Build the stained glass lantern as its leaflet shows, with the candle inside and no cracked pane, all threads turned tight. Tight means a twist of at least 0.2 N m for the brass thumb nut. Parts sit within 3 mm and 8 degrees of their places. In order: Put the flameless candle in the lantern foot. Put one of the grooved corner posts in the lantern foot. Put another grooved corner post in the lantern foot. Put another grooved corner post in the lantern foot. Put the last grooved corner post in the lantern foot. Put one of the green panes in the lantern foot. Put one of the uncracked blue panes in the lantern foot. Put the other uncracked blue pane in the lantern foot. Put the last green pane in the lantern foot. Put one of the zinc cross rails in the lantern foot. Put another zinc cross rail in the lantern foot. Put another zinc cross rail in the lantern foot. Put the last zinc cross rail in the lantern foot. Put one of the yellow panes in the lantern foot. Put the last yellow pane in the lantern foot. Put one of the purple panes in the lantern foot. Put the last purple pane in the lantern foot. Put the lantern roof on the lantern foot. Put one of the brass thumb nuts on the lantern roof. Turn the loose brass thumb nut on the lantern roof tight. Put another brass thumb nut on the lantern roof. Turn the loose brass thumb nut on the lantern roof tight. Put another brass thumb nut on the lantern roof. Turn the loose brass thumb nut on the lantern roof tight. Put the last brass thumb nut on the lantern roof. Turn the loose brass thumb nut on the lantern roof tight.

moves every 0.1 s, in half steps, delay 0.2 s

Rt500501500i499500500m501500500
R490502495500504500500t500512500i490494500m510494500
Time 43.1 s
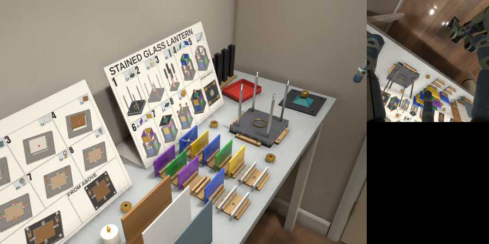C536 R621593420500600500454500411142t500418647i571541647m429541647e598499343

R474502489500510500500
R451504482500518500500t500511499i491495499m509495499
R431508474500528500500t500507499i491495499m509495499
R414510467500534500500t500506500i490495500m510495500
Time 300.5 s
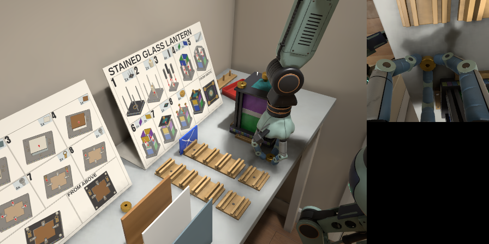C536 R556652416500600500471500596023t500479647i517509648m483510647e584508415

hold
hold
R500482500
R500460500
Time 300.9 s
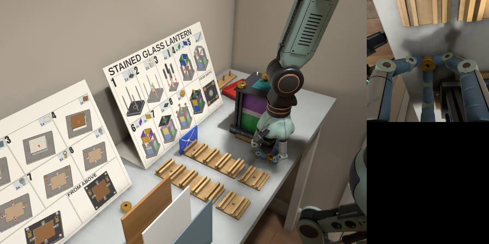C536 R556652416500600500471500596021t500481646i516509646m484509647e583508415

R500434500
R500418497500496500500
R495418488500480500500t500510496i488494494m513491493
R490424480500460500500t500511495i487493493m514490492
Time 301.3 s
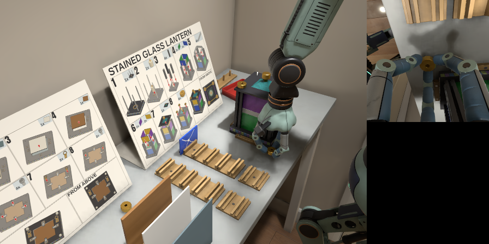C536 R556644416500600500471500596021t500481646i516509646m484509647e592503413

R487436474500442500500t500513495i485492492m516489491
R487448474499428499500t500513494i485491491m517490490
R488454489499420499500i485491492
R489454512500414500500
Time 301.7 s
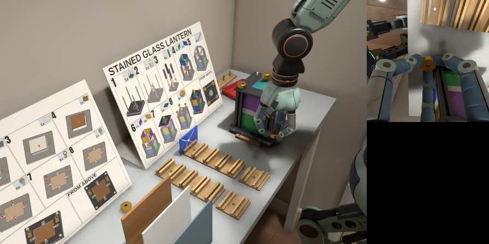C536 R554627412499600500445499584021t500481646i516509646m484509647e608497409

R495454539500414500500
R498452561501414499500
R498452572501412499500
R496452573501412499500
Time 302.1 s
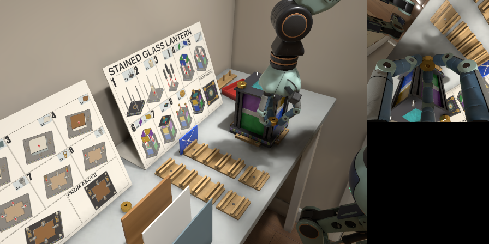C536 R552617414499600500406499535021t500481646i516509646m484509647e616495408

R498452575501412499500
R499452574501414499500
R499452574501414499500
R498454575501412499500
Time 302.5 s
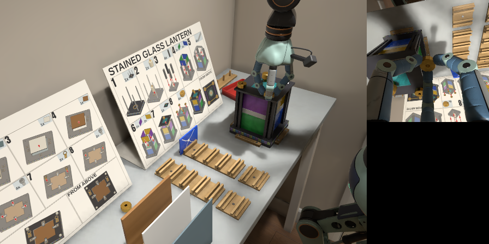C536 R552606430499600500405499470021t500481646i516509646m485509647e620494407

R499454576501412499500
R499454574501414499500
R499454574503414500500
R499458571503416500500
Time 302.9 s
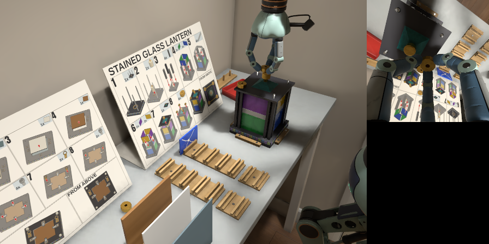C536 R552595447500600499444499417021t500481646i516509646m485509647e618494407

R500472565501424499500
R500492557501434499500
R499524541501452499500
R500550527501468499500
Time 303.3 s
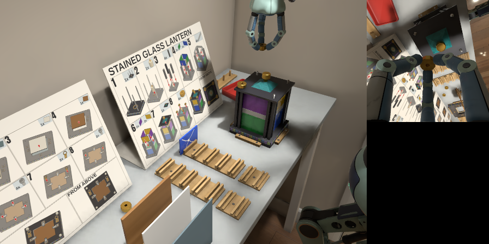C536 R552587462500600500503500400021t500481646i516509646m485509647e614495410

R501568513501482501500
R500576503501494501500
R500562500
R500542500
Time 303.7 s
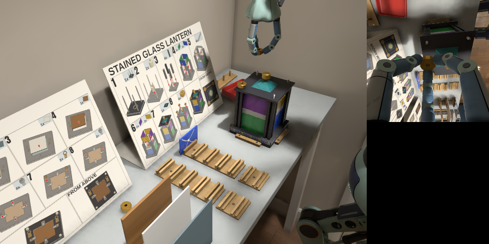C536 R551596469500600500529500404021t500481646i516509646m484509647e609497415

R500520500
Rt500509496i490494495m511492494
hold
hold
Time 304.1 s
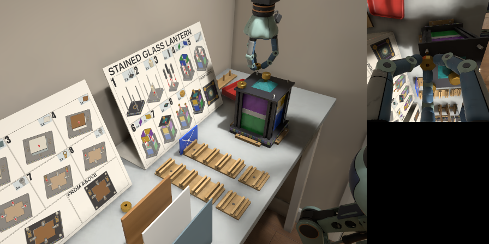C536 R551606469500600500529500404021t500481646i516509646m484509647e606499418

R504506504t500510496
R508512509
R507514510
R503516506
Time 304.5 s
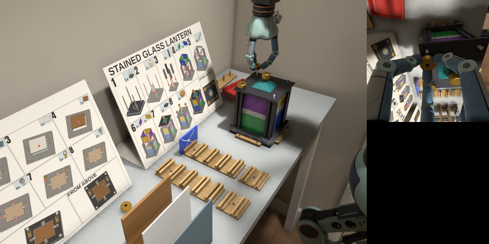C536 R552607469500600500529500404021t500481646i516509646m484508647e606499418

R501516501
R500514500
hold
R500502500t500511495i489493494m512493494
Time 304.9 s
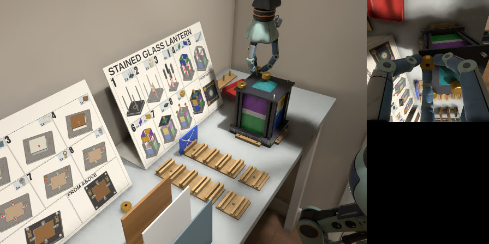C536 R553610470500600500529500404021t500481647i516509646m484508647e604499420

Rt500512494i487492493m514492493
Rt500511495i489493494m512493494
R500502500500508500500t500513494i486491493m515491492
R500502500500546500500t500515493i484490491m517490490
R500502500500586500500
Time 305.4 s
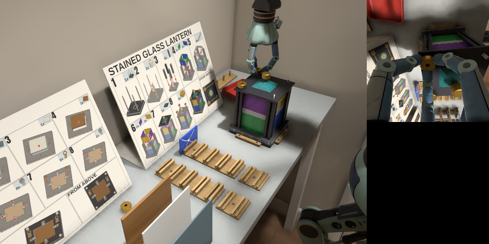C536 R553611470500600500529500404021t500481646i516509646m484508646e604500420

R500500500500606500500i483491491m517489490
R501500501500612500500
R501500501500610500500
R500500500500610500500
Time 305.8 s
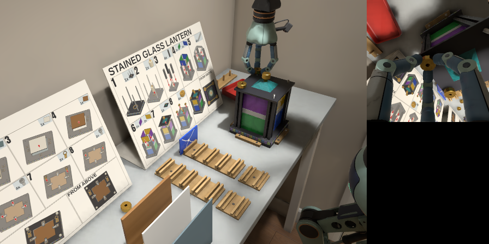C536 R553611471500600500475500403021t500481646i517508646m485509646e604500420

R501500499500610500500
R501500499500610500500
R501500499500610500500
R501500499500608500500
